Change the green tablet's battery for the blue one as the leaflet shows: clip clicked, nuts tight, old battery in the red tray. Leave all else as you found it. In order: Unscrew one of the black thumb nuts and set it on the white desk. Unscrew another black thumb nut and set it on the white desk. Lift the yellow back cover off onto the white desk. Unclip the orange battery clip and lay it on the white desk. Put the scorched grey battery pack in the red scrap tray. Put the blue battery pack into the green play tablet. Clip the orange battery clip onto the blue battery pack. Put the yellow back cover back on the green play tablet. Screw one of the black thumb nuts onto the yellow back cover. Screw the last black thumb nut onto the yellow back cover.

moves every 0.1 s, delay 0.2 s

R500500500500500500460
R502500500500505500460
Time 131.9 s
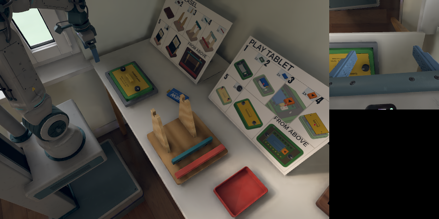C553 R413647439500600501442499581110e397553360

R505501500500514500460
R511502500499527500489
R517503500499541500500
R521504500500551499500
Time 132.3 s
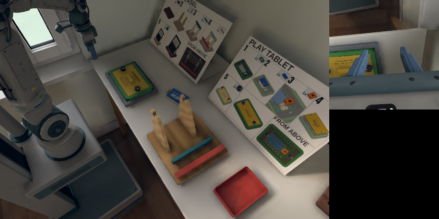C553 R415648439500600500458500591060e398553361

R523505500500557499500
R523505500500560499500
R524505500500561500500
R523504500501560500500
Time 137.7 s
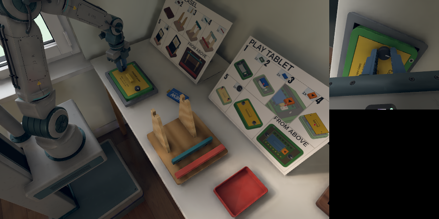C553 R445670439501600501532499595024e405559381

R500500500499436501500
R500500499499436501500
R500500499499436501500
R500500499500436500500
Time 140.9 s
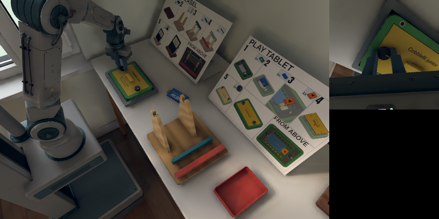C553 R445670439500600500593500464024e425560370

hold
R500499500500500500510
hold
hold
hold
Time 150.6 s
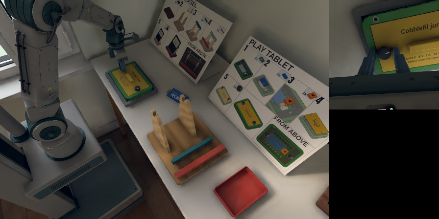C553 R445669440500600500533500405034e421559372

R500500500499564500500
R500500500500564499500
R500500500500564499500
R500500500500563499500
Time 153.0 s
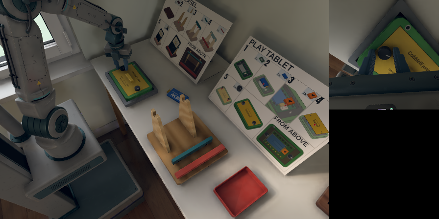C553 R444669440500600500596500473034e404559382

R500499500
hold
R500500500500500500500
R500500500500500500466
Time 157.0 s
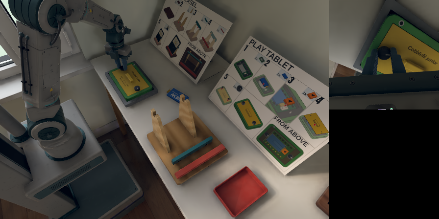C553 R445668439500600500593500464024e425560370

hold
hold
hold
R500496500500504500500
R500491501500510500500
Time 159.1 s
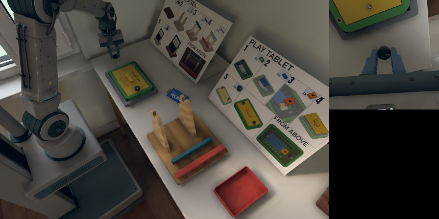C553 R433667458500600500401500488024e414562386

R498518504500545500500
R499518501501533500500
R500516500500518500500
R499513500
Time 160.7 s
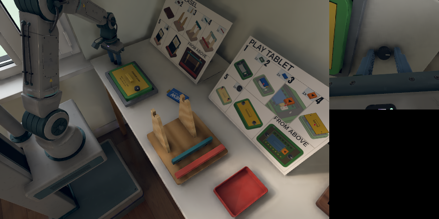C553 R432677460500600500416500554038e412566393

R501492499500503500500
R502483497500509500500
R505473492500523500500
R509468484500537500500
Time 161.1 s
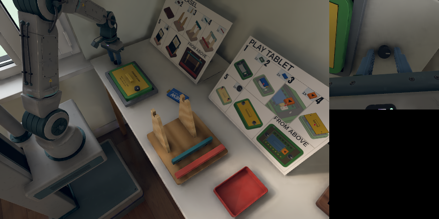C553 R432675460500600500417500556038e412565392

R516472472500548499500
R520482464500553500500
R523492460500555500500
R523497460500555500500
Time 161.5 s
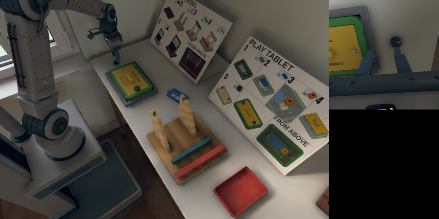C553 R437664452500600500458500591038e408561384

R522500461499556500500
R522500461499556500500
R523500461499556500500
R523499460500555499500
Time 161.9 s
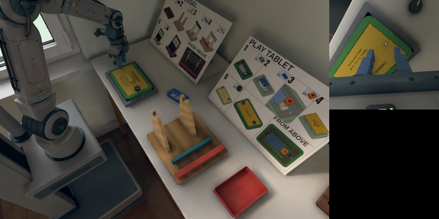C553 R446663436500600500534500594038e406557375

R523500460500555499500
R523500459500554500500
R523500459499551500500
R521500463499543500500
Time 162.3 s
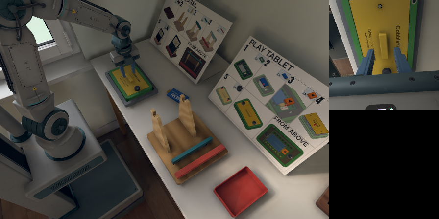C553 R456663421500600500590500543038e405555369

R516503472499531500500
R511504482500518499500
R505502491500508499500
hold
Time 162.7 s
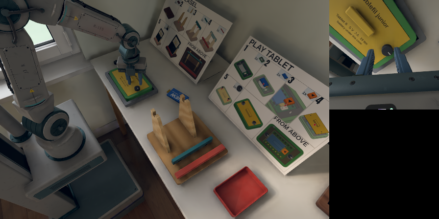C553 R464663407499600500600501490038e406555365

hold
R500500501
hold
hold
R500506500500500500497
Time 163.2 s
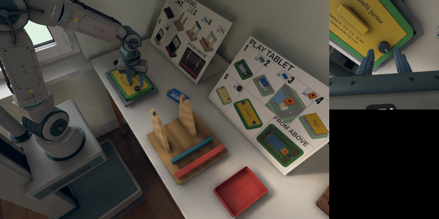C553 R465664406500600500599500486038e406555365

R500512500500500500497
R500515500
R501514500
R500509500
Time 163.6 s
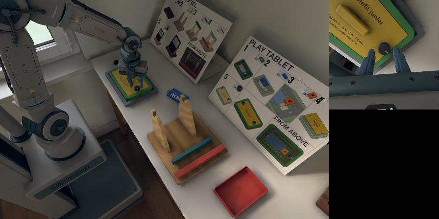C553 R465667406500600500599500486035e408555367

hold
hold
hold
hold
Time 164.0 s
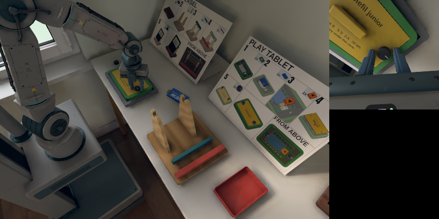C553 R465670406500600500599500486035e408556368

R500500500500500500465
hold
hold
hold
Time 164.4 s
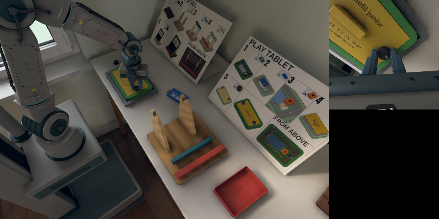C553 R465670406500600500599500486024e408556368

R500500500500490500500
R500500500500474501500
R500500500500457501500
R500500500500446501500
R500500500500441501500
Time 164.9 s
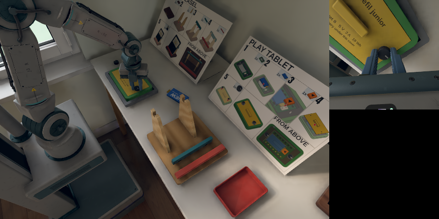C553 R465670406500600500600500501024e409556368

R500500500500439501500
R500500500500439501500
R500500500500439501500
R500500500500440501500
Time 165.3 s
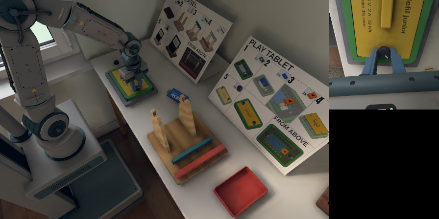C553 R465670406500600500569500572024e410556367

R500500500500439501500
R500500500500439501500
R500500500500439500500
R500499500500440500500
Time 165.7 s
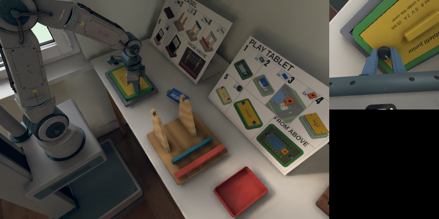C553 R465670406500600500492500600024e411556366

R500499500500439500500
R500499500500439500500
R500499499500439501500
R500499499500440501500
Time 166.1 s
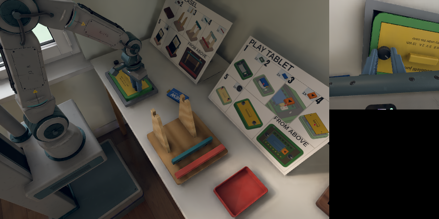C553 R465670406500600500420500560024e411555365

R500499500500440501500
R499499500500439501500
R500499500500439501500
R500500500500439501500
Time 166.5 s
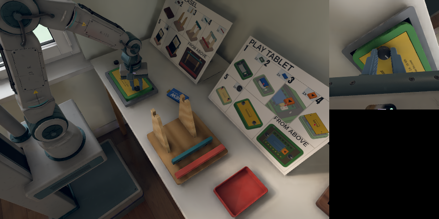C553 R465670406500600500402500480024e412555363

R500500500500439501500
R499500500500442501500
R499499500500448501500
R499499500500462501500
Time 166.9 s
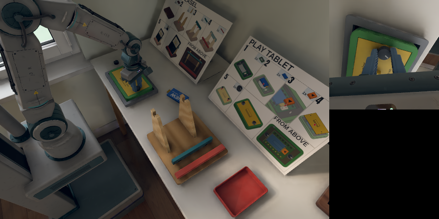C553 R465670406500600500450500413024e413555362

R500499500500481500500
hold
hold
R500499500500500500500
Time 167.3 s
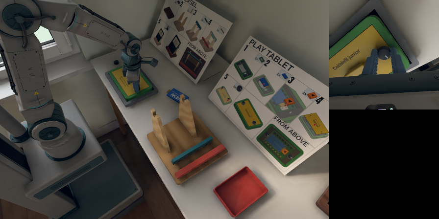C553 R465670406500600500502500400024e414555362

hold
R500499500500500500510
hold
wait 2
R500500499500509500500
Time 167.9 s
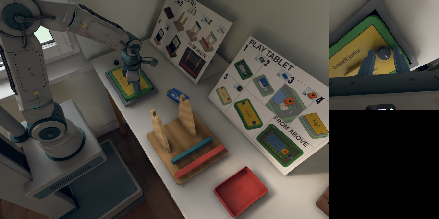C553 R465669406500600500502500400034e414555362

R500500499499526500500
R500500500499543500500
R500501501500554500500
R500500500500559499500
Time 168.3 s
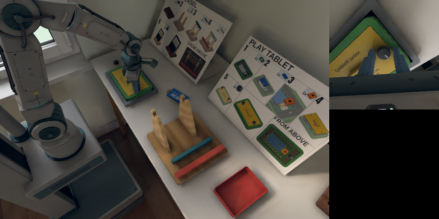C553 R465669406500600500487500401034e413555362

R500500500500561499500
R500500500500561500500
R500500500500561500500
R500500500499560500500
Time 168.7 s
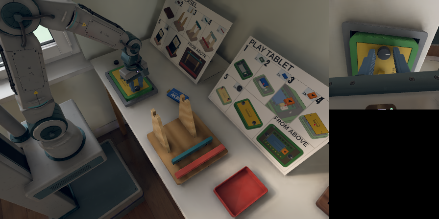C553 R465669406500600500415500448034e413555363

R500500500499560500500
R500500500500561500500
R500500500500561499500
R500500500500561499500
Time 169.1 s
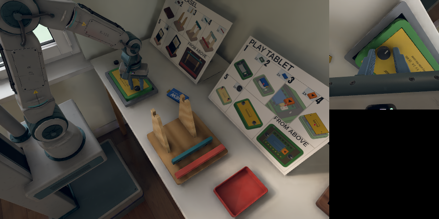C553 R465670406500600499402500519034e412555364

R500500500500560500500
R500500500500560500500
R500500500500561500500
R500500500500561500500
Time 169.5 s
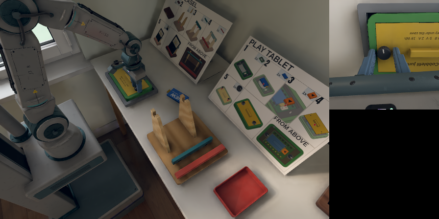C553 R465670406500600500449500586034e411555365

R500500500500561500500
R500500500499560499500
R500500500499560499500
R500500500500561500500e495500506
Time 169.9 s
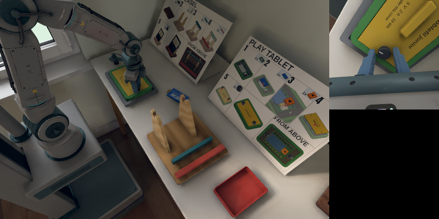C553 R465670406500600500531500595034e411556366

R500500500500561500500
R500500500500557499500
R500500500500552499500
R500499500500538500500
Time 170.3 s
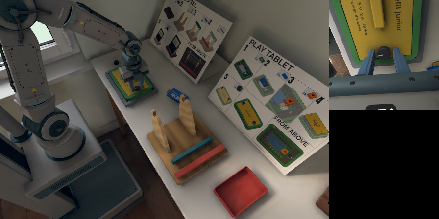C553 R465670406499600500592501540034e409556368

R500500500500519500500
hold
hold
R500499500500500500500
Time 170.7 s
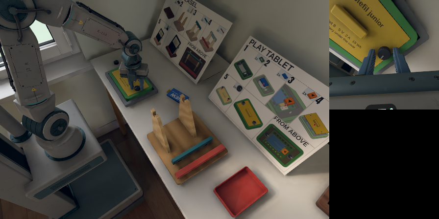C553 R465669407500600500599500487034e408556369

hold
R500500500
R500500500500500500466
hold
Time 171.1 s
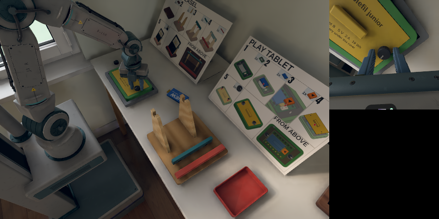C553 R465669406500600500599500486034e408556368

hold
R500500500
R500500500500497500500
R500500500500482500500
R500500500500465500500
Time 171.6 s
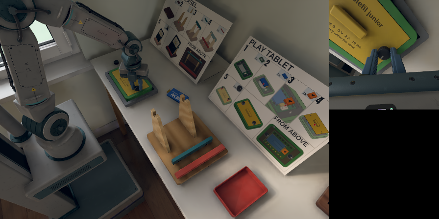C553 R465669406500600500599500487024e408556368

R500500500500451501500
R500500500500444501500
R500500500500440501500
R500500500500439501500
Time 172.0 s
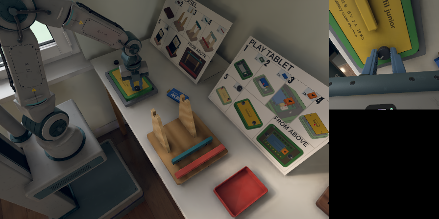C553 R465669406500600500589500547024e409556367

R500500500500439501500
R500500500500439501500
R500500500500439501500
R500500500500439501500
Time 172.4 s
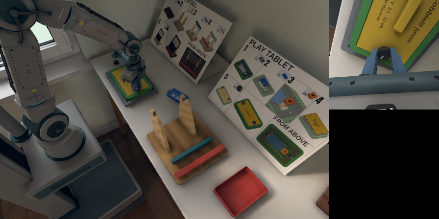C553 R465669406500600500534500594024e410555366

R500500500500440501500
R500500500500440500500
R500500500500439500500
R500500500500439500500
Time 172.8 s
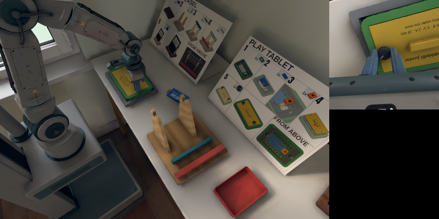C553 R465669406500600500443500582024e411555365

R500500500500439501500
R500500500500439501500
R500500500500439501500
R500500500501440501500
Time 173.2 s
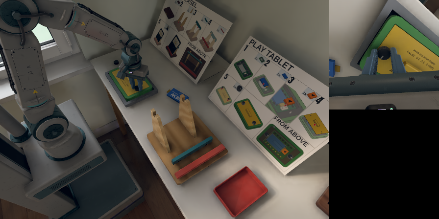C553 R465669406500600500402500522024e412555364

R500500500500440501500
R500500500500439501500
R500499500500439501500
R500499500500440501500
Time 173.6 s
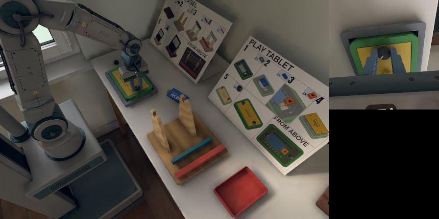C553 R465669406501600500419500442024e412555363

R499499500500445501500
R499500500500453501500
R500500500500471501500
R500500500
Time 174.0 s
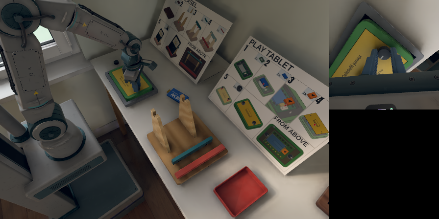C553 R465669406500600500485500401024e413555362

hold
hold
R500500500500500500510
hold
hold
